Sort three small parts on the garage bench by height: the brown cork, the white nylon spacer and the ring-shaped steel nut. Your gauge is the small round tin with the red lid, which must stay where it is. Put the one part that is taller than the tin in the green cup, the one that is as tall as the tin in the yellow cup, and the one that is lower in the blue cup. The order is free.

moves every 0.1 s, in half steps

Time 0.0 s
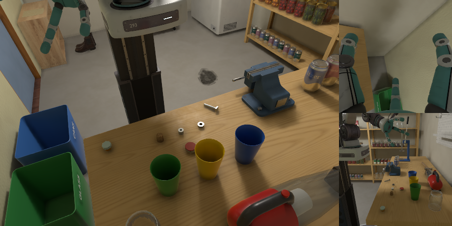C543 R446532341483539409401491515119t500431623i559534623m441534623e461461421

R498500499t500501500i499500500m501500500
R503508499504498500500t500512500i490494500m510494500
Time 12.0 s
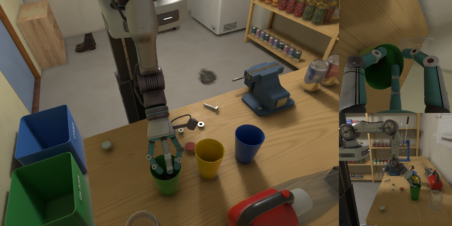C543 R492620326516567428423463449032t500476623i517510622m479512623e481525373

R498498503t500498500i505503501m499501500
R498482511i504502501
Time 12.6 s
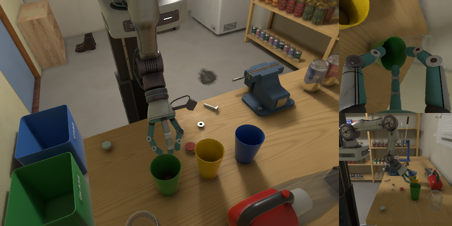C543 R492614339518568429425463446037t500474623i522513623m478513623e483519374

R509524612502490501500
R507540611503488499500
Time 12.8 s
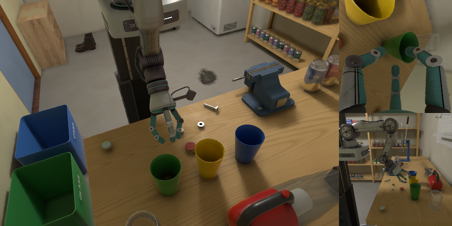C543 R494617351521568430427463442038t500474623i522513623m478513623e486522374

R508546606503488499500
R507550604500486500500
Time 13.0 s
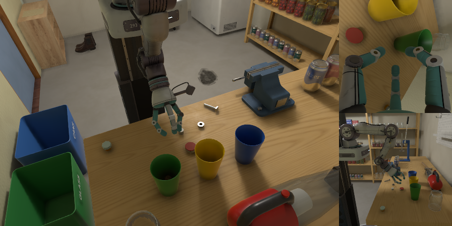C543 R494620359523569431429463440038t500474623i522513623m478513623e489531375

R507554604500484500500
R507556604502482501500
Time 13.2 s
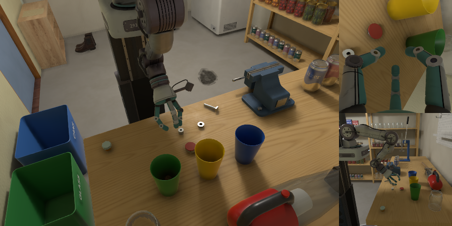C543 R495628372528569433433463435038t500474623i522513623m478513623e492542377

R507554599503482499500
R504546584503484499500
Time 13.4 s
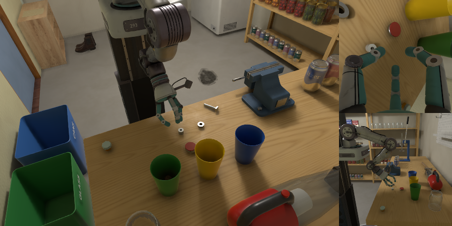C543 R496633382532569435438464431038t500474623i522513623m478513623e495552381

R503536562502486501500
R500520535
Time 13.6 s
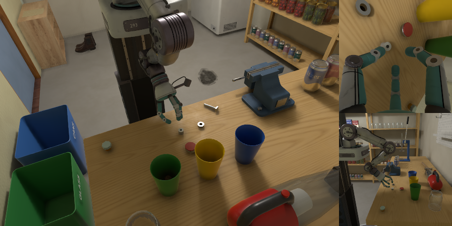C543 R497636387534570437441464428038t500474623i522513623m478513623e497559385

R499508513500496500500
hold
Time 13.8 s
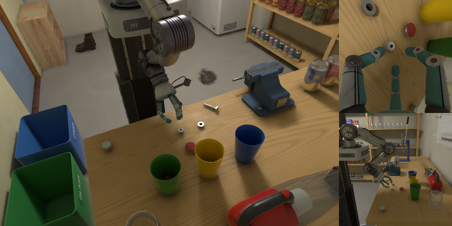C543 R497637388535570437442464427038t500474623i522513623m478513623e498561386

hold
hold
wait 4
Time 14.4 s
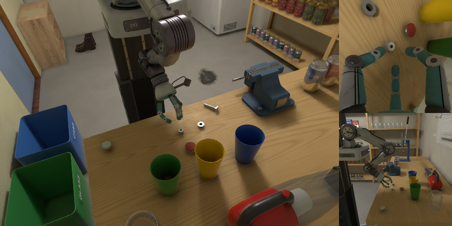C543 R497637388535570437442464427038t500474623i522513623m478513623e498561386

R502510492
R509520484
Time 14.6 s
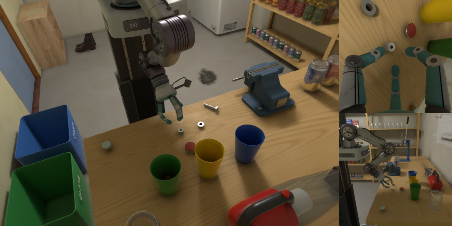C543 R498638387535570437442464427038t500474623i522513623m478513623e498561386

R513530478
R515532474500498500500
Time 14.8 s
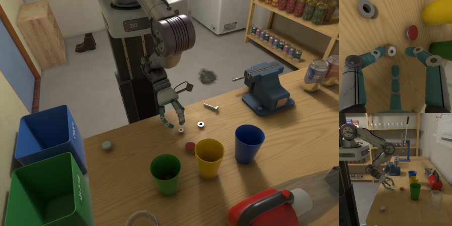C543 R499641385535569437442464427038t500474623i522513623m478513623e498561386

R513528478
R509518484
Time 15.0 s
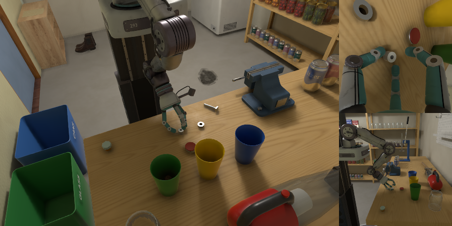C543 R501644383535569437442464427038t500474623i522513623m478513623e498562386

R503510490
hold
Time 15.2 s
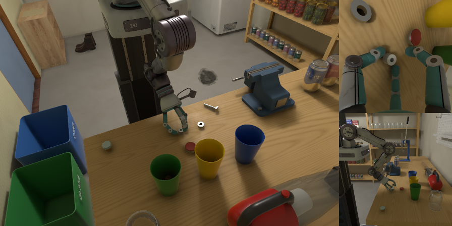C543 R501645382535570437442464427038t500474623i522513623m478513623e499562386

hold
hold
R497502501t500511500i490494500m510494500
